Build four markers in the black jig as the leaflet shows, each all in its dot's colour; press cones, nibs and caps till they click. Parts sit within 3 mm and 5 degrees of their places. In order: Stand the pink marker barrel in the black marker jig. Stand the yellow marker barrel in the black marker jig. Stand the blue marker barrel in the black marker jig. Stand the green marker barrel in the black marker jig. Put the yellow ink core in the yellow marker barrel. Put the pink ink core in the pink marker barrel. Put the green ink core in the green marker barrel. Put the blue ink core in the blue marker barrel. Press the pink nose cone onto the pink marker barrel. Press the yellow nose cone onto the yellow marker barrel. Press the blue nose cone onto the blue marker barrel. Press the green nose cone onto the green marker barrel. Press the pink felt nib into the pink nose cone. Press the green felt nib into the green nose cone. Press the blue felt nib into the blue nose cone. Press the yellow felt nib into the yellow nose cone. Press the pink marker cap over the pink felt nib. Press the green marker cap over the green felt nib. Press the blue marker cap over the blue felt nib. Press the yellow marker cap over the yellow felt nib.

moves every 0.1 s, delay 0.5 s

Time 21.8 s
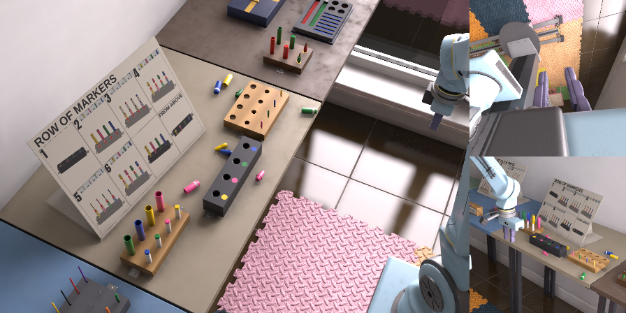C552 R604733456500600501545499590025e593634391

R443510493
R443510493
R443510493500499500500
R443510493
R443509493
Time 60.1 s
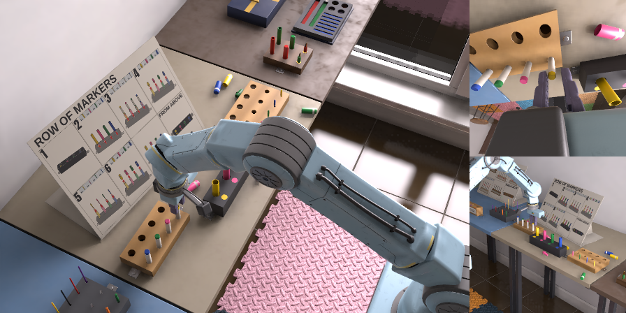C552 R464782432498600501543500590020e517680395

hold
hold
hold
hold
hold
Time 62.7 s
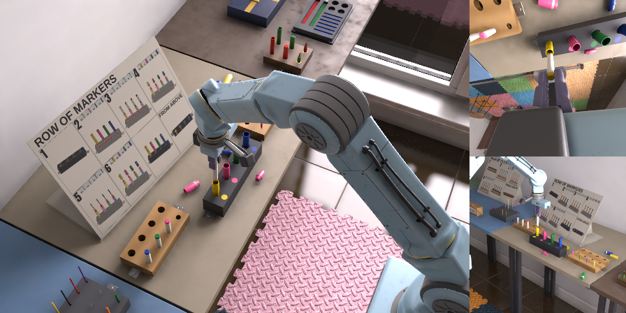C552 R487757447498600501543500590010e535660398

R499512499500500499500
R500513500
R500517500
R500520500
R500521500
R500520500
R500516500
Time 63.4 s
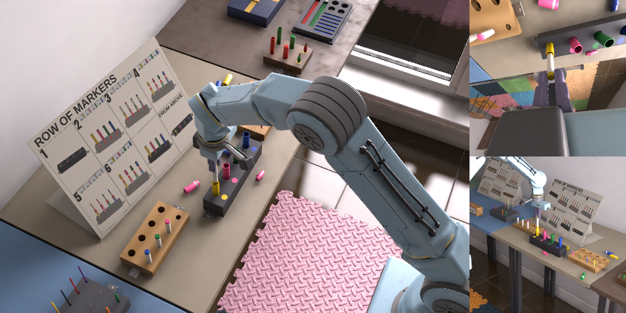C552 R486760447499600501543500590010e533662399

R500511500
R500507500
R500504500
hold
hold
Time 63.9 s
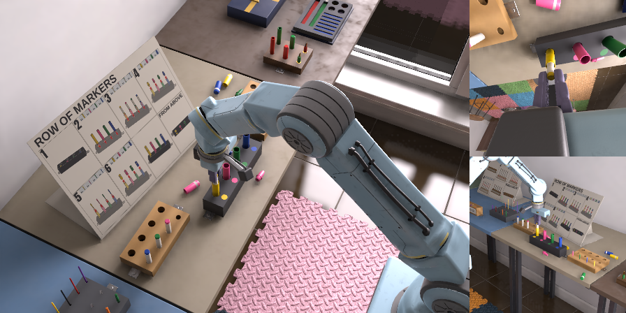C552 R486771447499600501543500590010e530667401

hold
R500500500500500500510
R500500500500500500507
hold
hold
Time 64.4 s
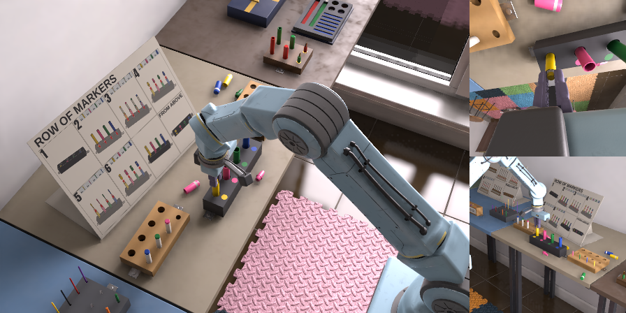C552 R486774447499600501543500590010e529669402

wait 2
R499493498
R496487495500500500503
R488489489
R479496482
R469501473
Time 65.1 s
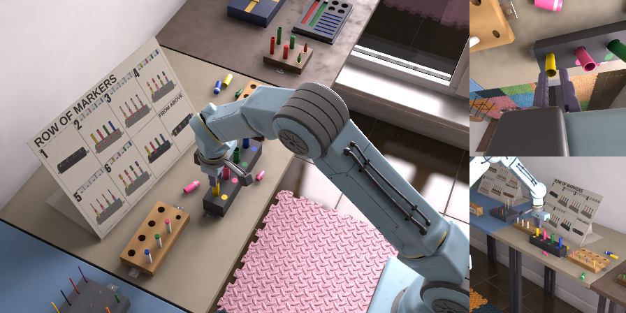C552 R486774447499600501543500590017e529669402

R461503466500500501500
R457505463
R461507466
R470508474
R479509481
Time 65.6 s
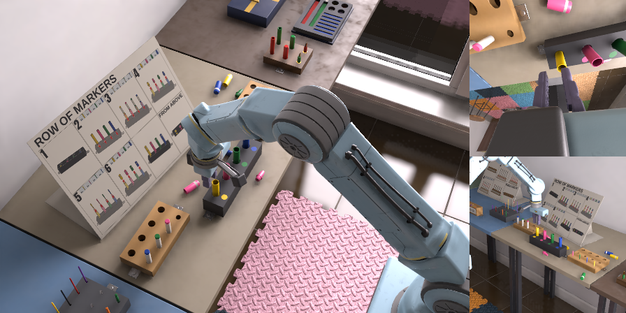C552 R481770442499600501543500590020e528667398

R489510490
R496510497
R500506501
hold
hold
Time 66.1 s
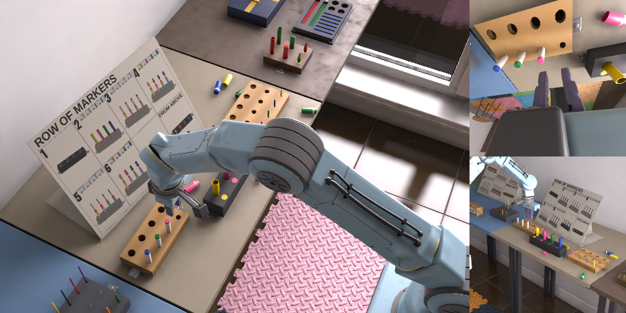C552 R461773424498600501543500590020e518675388

hold
hold
R500505500
R501510500
R501511501
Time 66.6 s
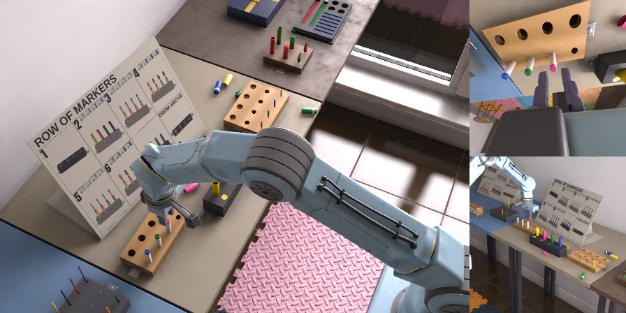C552 R458777422498600501543500590020e515678387

R501508502
R501505502
R501503501
hold
hold
R500500500500500500480
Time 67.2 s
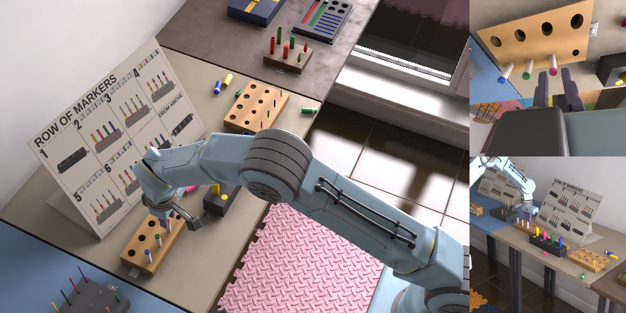C552 R459780422498600501543500590020e515679388

hold
hold
hold
hold
hold
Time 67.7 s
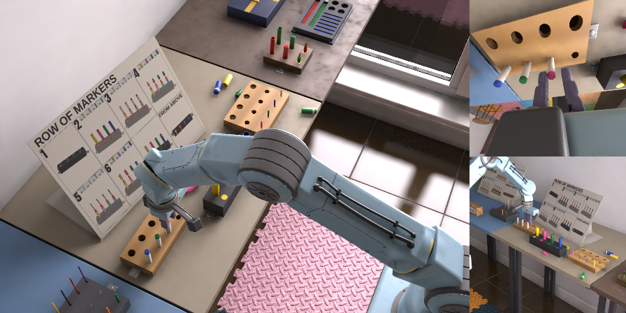C552 R459782422498600501543500590020e514680388

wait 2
R500491500
R500480501
R502472503e508485495
R506469507e511482497
R514464515e517478503
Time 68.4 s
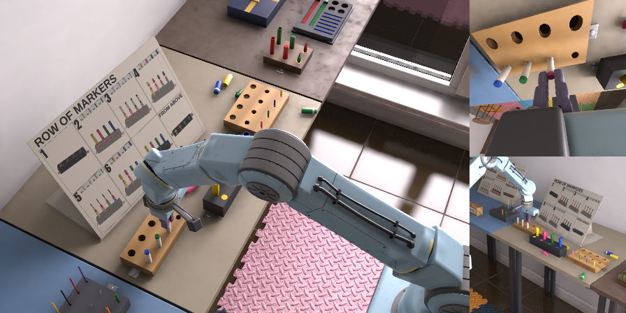C552 R459782422498600501543500590010e514680388

R523462525e522476509
R529463531e524476512
R531467534
R534475537
R537484540
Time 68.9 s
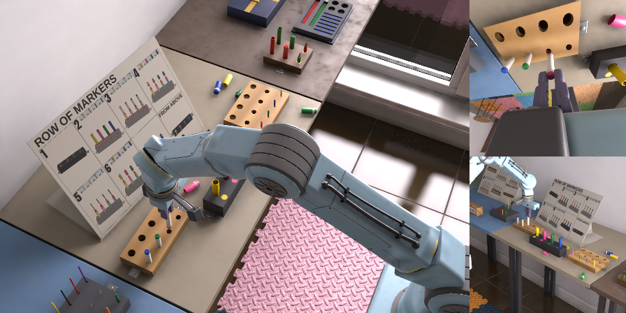C552 R460771424498600501543500590010e518674387

R537496540
R534505537
R528510530
R519511521
R510511511
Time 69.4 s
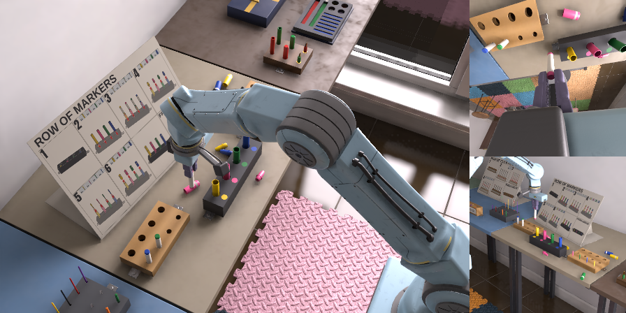C552 R475753441498600501543500590010e530662394

R503510503
R500506500
hold
hold
hold
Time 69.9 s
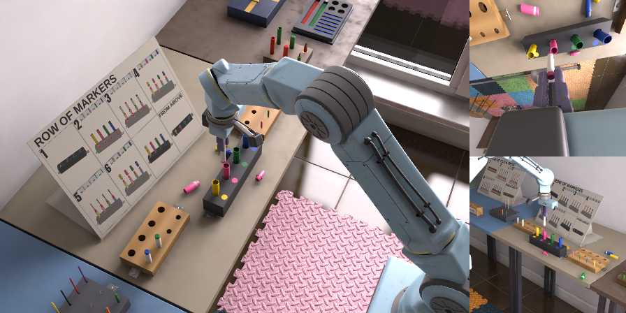C552 R492755458498600501543500590010e537661404

hold
R501504500499500500500
R501508500499500499500
R500511500
R500513500
R500517500
R500521500
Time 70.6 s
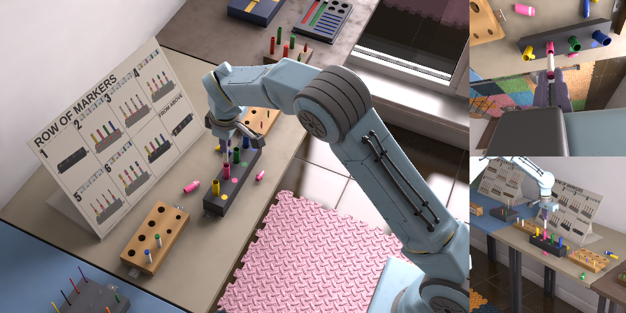C552 R492757459498600501543500590010e537662406

R500521500
R500519500
R500515500
R500511500
R500507500
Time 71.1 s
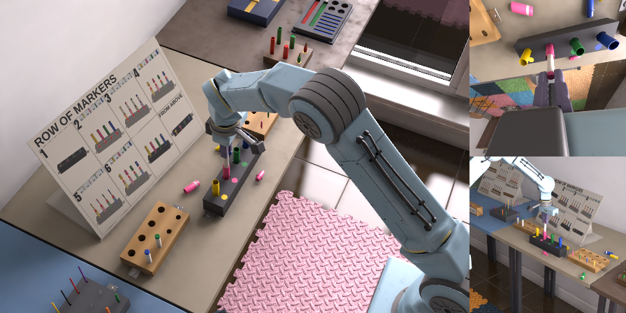C552 R493764459499600500543501590010e535666408

R500504500
hold
hold
R500500500
hold
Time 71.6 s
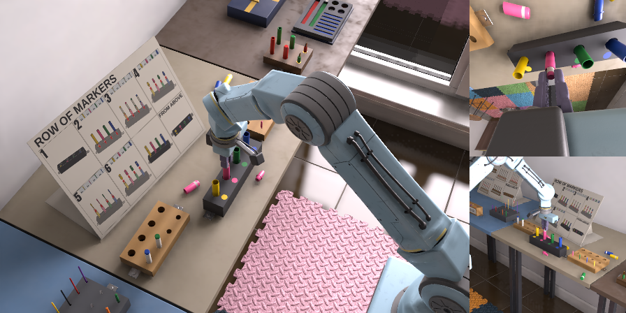C552 R493773459499600500543500590010e532670410

R500500500500500500510
R500500500500500500507
hold
hold
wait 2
R499494498
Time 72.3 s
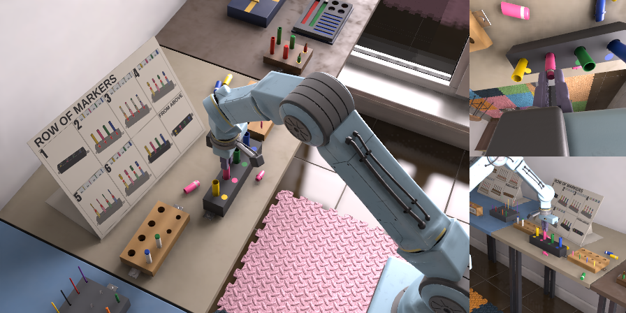C552 R493774459499600500543500590011e532671411

R497488495500500500503
R491488488
R483494480
R474499470
R468501462
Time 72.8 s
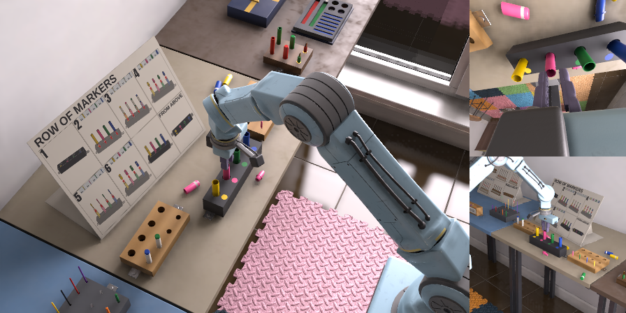C552 R493774459499600500543500590017e532671411

R464502457e481504471
R463503456e481506470
R463503456e482508471
R463504456500500501500
R465504458
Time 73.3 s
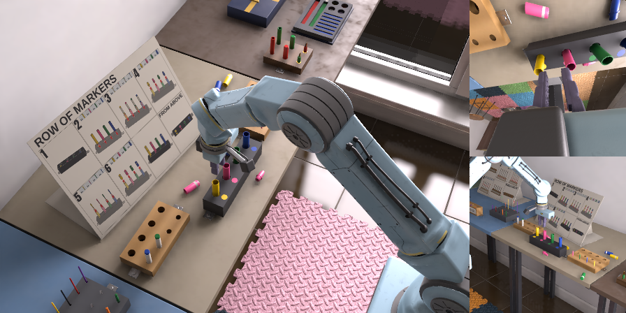C552 R486770451499600500543500590020e530668404

R468505462
R475507470
R482508478
R490509489
R497509497
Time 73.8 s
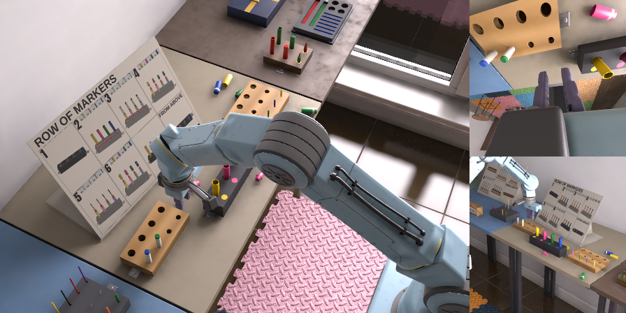C552 R466772426499600500543501590020e520672388

R500506500
hold
hold
hold
hold
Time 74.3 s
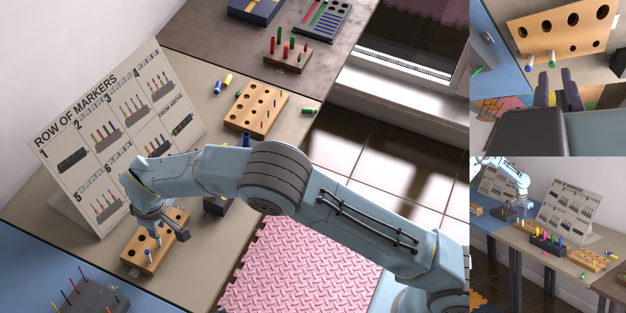C552 R454775412498600500543501590020e514678380

R500505500501500500500
R501510500
R501511501
R501508502
R501505502
R501503502
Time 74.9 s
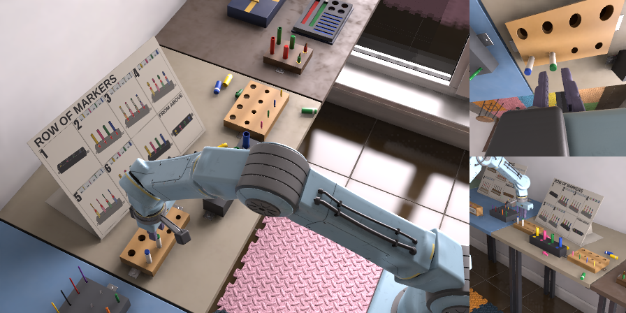C552 R454777412498600500543501590020e513679380

hold
hold
R500500499500500500480
hold
hold
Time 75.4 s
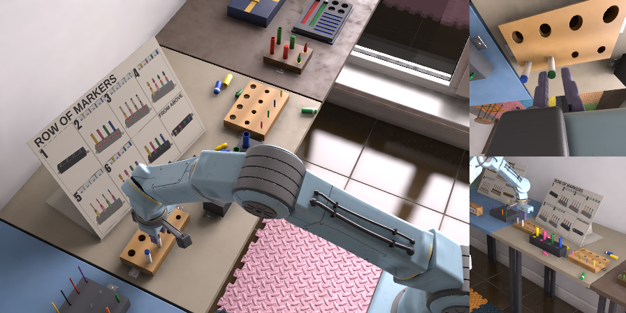C552 R454781413498600501543500590020e512681381

hold
hold
hold
hold
hold
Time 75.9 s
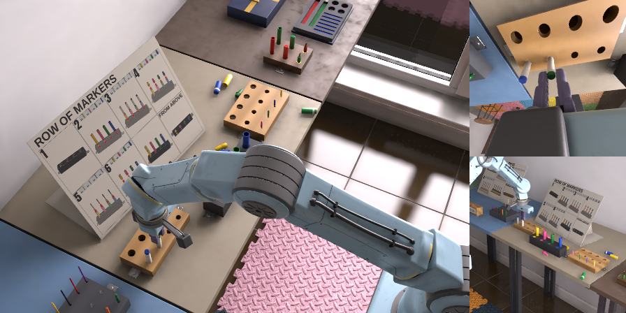C552 R454782413498600501543500590011e512681381

R500491501
R500481501
R502472502
R504468506500501500500
R512468516500502500500
R521470527500503500500
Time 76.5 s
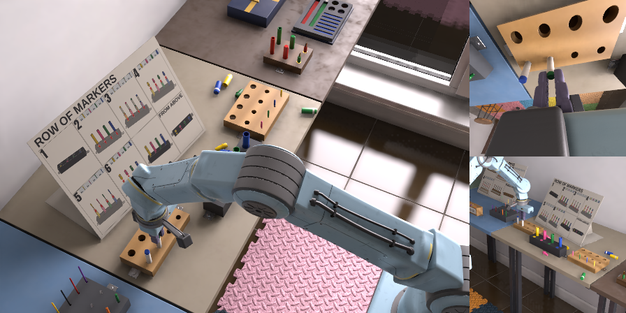C552 R454781413498600501543500590010e512681381

R528475537500504500500
R531482541500504500500
R532487543500504500500
R534489545500505500500e515492520
R534489545499505499500
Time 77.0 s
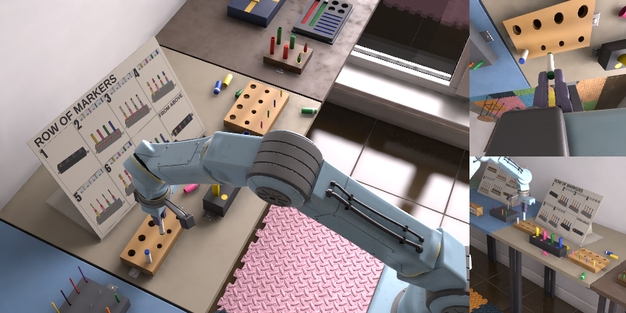C552 R458766418498600501545500589010e517673381

R533490543499505499500
R534490544500505500500
R534491544500505500500
R532493543500504500500
R529497540500503500500
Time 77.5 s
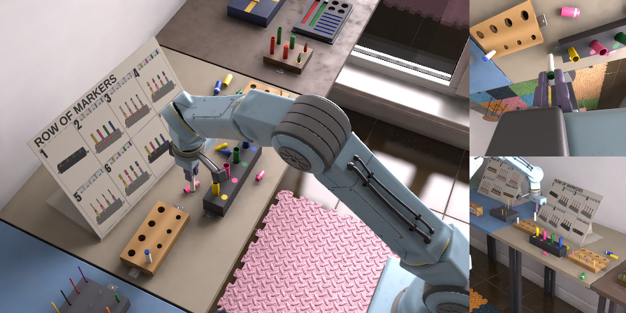C552 R475757441498600501552500585010e527665392

R522504529500502500500
R514510519
R507512509501501500500
R503510503
R501506500
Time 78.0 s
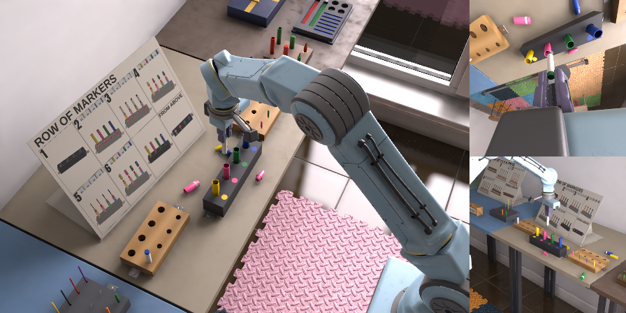C552 R493752465498600500559501580010e536663405

R500502500
hold
hold
hold
R499504500499500499500
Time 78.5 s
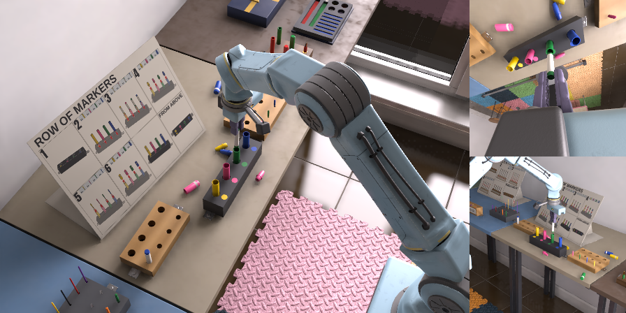C552 R499757472498600501561500579010e538666411

R499508500
R499512500
R500514500
R500517500
R500519500
R500521500
R500520500
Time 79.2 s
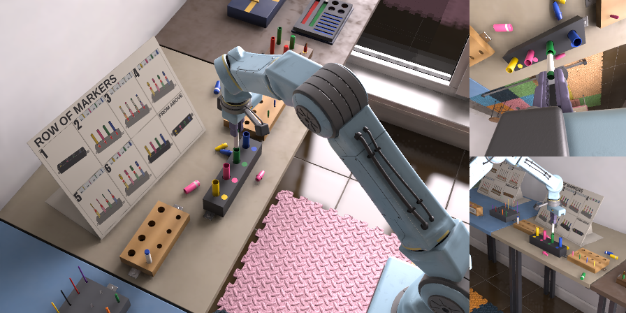C552 R498759472499600500561500579010e537667412

R500515500
R500511500
R500508500
hold
R500502500
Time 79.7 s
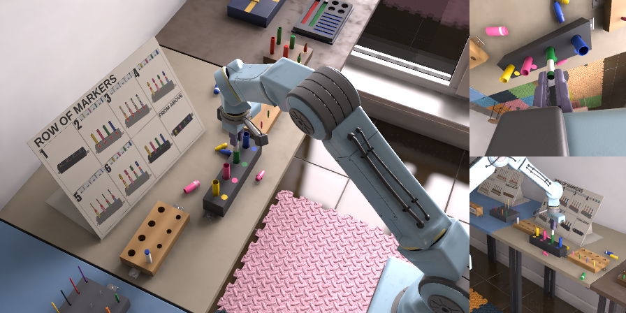C552 R498769472499600500561500579010e535672415

R500501500
hold
hold
R500500500500500500510
R500500500500500500507
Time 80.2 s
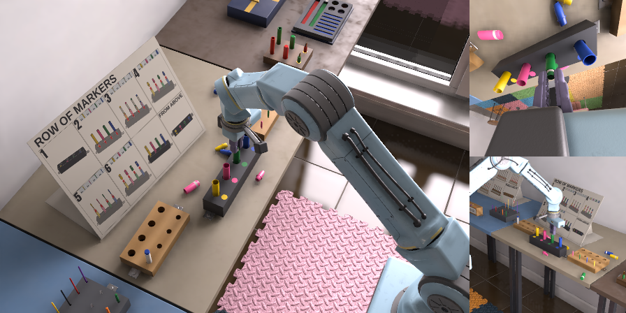C552 R498774472499600500561500579010e533674416

hold
hold
hold
hold
R499493498
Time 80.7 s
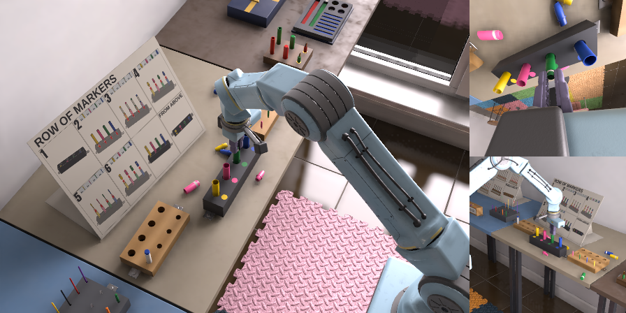C552 R498774472499600500561500579010e533675416

R497487495500500500503
R491488488500499500500
R484494479
R476499468500498500500
R471500459500497500500e484496473
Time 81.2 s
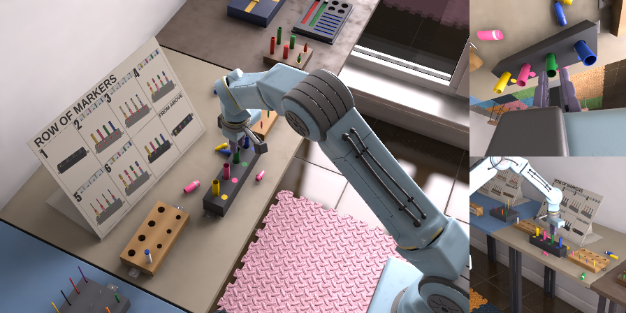C552 R498774472499600500561500579017e533675416

R468501455500496500500e483497470
R467501454500495500500
R467502455500495500500
R467502454500495500500
R466503452500495500500
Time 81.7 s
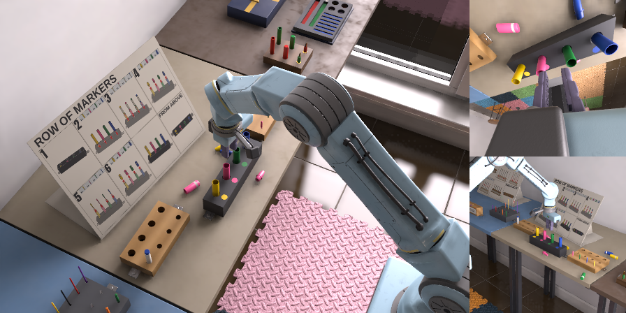C552 R492770463499600500560500580020e531671409

R466502453500495501500
R466502453500495501500
R467503454500496500500
R468504456500496500500
R471504460500497500500
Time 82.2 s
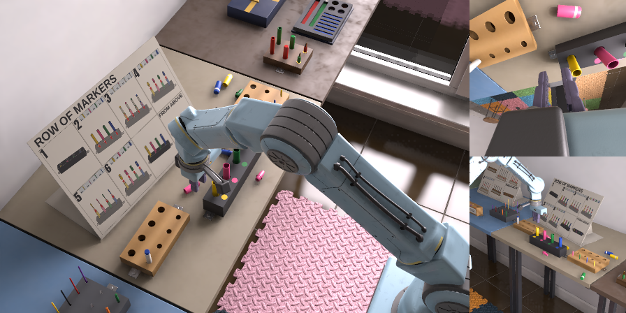C552 R474771438499600500552500585020e523671394

R477506468500498500500
R484507478
R492509489
R497509496
R500506500
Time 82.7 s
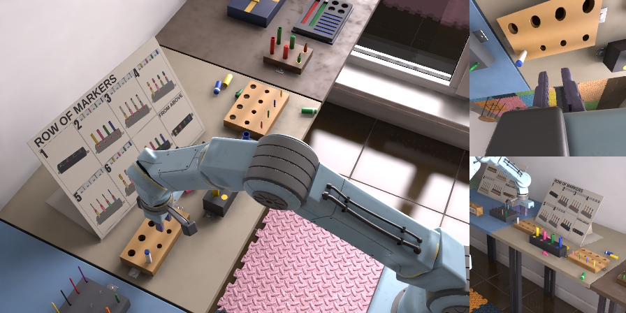C552 R456772413498600500545500589020e515675380

hold
hold
hold
hold
R500505500500499500500
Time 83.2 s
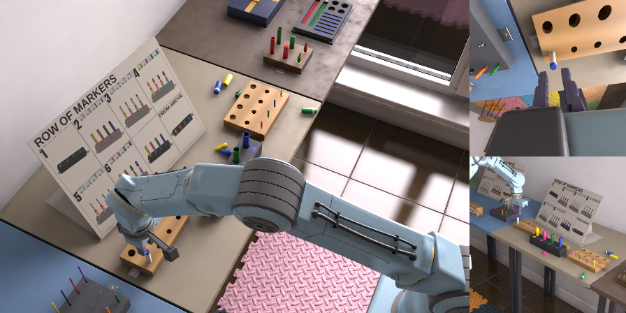C552 R449776402499600500544500590020e511680374

R500510500
R501512501
R501509502
R501505502
R501503502
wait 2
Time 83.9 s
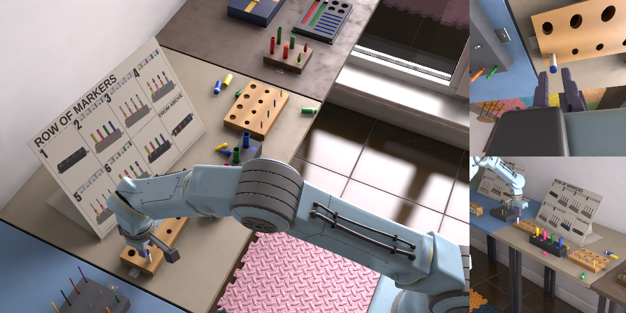C552 R449779402498600500543500590020e511681375

R500500500501500501480
hold
R500499499500500500500
hold
R500500500
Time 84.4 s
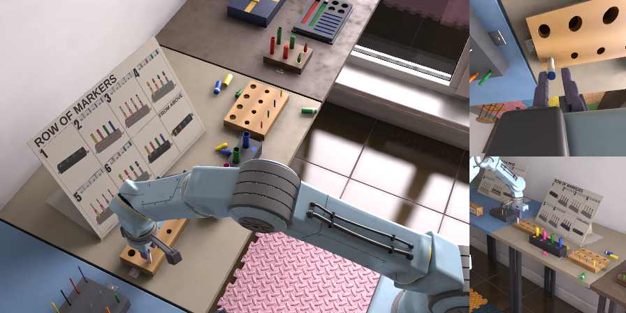C552 R449782403498600500543501590020e510683375

hold
hold
hold
R500491500e502496496
R500481501e505491495
